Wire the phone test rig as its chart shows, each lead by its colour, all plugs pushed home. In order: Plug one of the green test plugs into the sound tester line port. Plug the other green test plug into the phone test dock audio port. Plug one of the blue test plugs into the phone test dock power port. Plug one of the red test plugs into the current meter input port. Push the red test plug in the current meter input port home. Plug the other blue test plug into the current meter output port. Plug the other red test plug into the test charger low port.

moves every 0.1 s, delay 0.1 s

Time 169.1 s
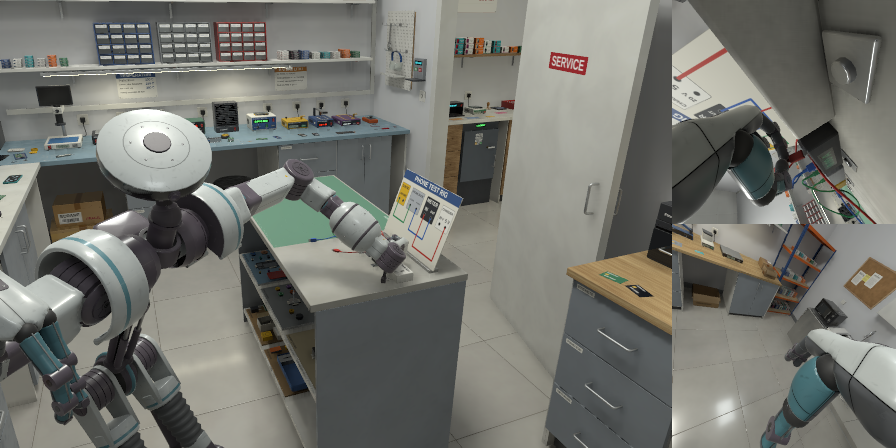C522 R406606379500600501591501459119t521486652i530630654m506630655e318643382 L550709723454506588411495454000t524453634i531437636m509444579e464638695

L500503500
L500504500
Lt503487493i500512492
Lt503484491i500514490
Lt504482490i502516489
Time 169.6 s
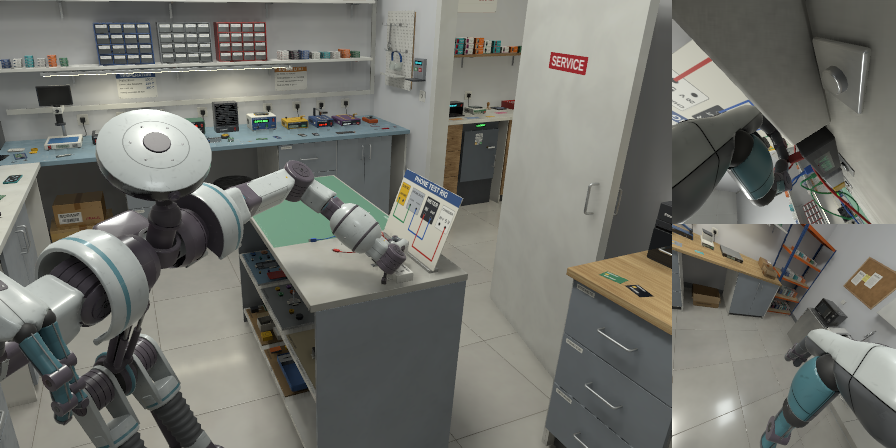C522 R405606379500600501591501459119t521486652i530630654m506630655e318643382 L550710723454506588411495454000t522453634i529436636m509444579e464639695

Lt505480489i504518487
Lt505479487i504520485
Lt506477487i505521485
L498501498500498500500t505479488i504519486
L497501495500495500500t506477486i505521484
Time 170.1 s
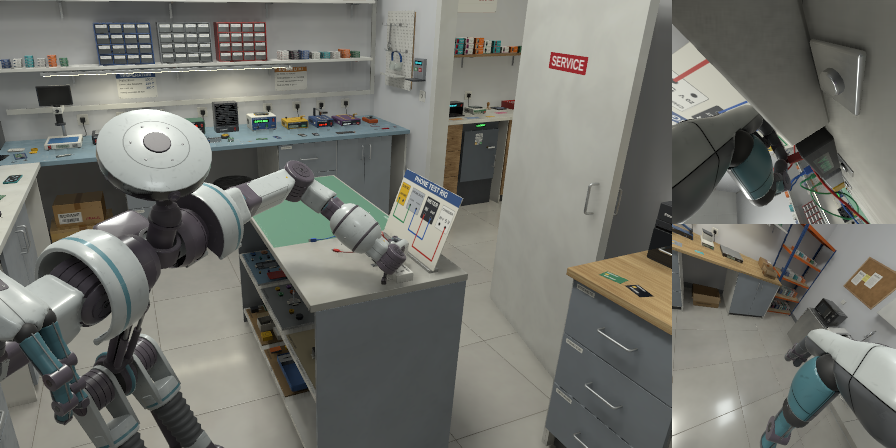C522 R405606379500600501591501459119t521486652i530630654m506630655e318643382 L550711723453506588412495453000t522452634i528436636m509444579e464639695

L497501494500493500500t505479488i504520486
L497502494500493500500t506478486i505521484
hold
L500503497
hold
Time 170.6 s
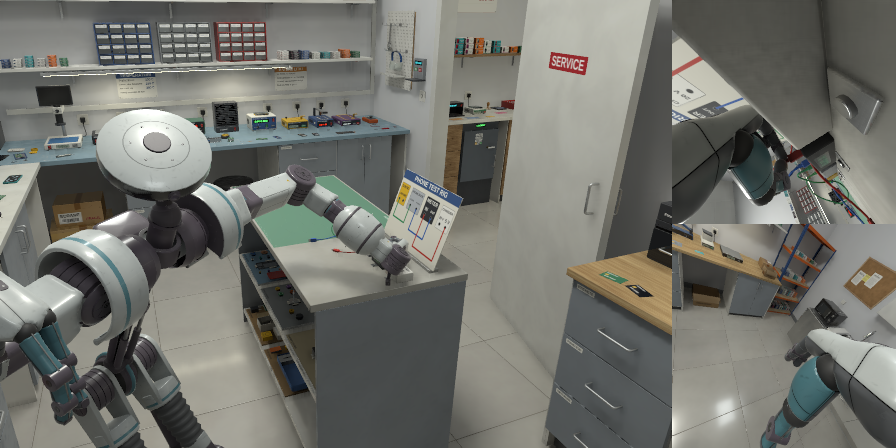C522 R405606379500600501591501459119t521486652i530630654m506630655e318643382 L548710721446506584416495446000t522452634i528436636m509444579e466643694

L500503499
hold
L500506500
L500508500
L500509499
